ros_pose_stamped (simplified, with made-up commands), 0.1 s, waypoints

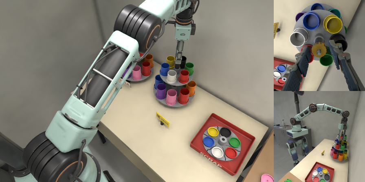R 652 226 285, -1 0 -100, 69 72 -1, 45. Base. Camera 114 -249 905, 33 53 -78, 81 -58 -6
pose: {position: {x: 0.6523, y: 0.2264, z: 0.2853}, orientation: {x: -0.374, y: -0.928, z: 0.002, w: 0.002}}
gripper: {position: 0.0450}
base: {forward: 0.0000, left: 0.0000, turn_left: 0.000}

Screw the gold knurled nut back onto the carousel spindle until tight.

pose: {position: {x: 0.6526, y: 0.2264, z: 0.2852}, orientation: {x: -0.135, y: -0.991, z: 0.003, w: 0.001}}
base: {forward: 0.0007, left: 0.0006, turn_left: 0.000}
